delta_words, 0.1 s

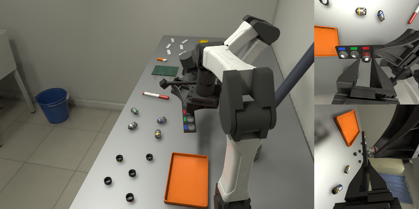R 95 551 746, -44 22 -87, 0 -97 -24, 7. L 96 526 708, 1 97 24, 24 -24 94, 31. Camera 687, -2 59 81, 100 3 0

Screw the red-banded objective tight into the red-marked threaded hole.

R close 7 L near 1 ccw 2
